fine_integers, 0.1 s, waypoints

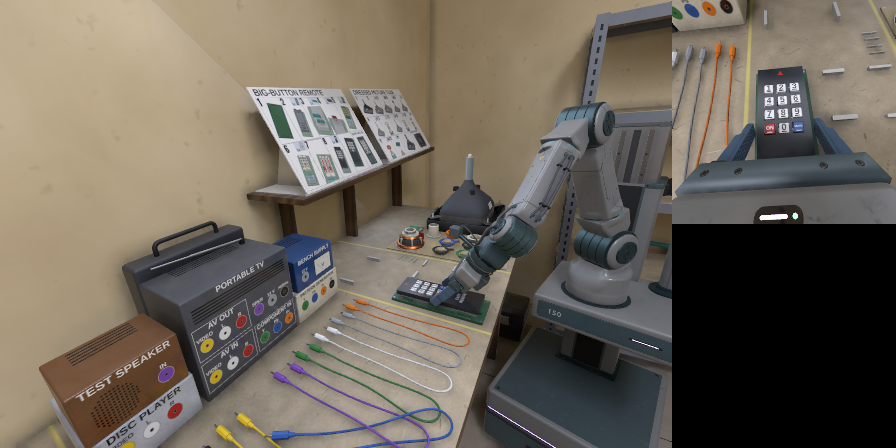R 536 -234 34, 16 -62 -77, -97 -24 -1, 84. Base. Camera 1153 122 479, -60 -73 -33, -75 66 -9
53557,-23437,3428,20604,-16189,7470,8439,0,0,0

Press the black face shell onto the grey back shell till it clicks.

53615,-23874,5684,20553,-16170,7500,8440,12,0,-4
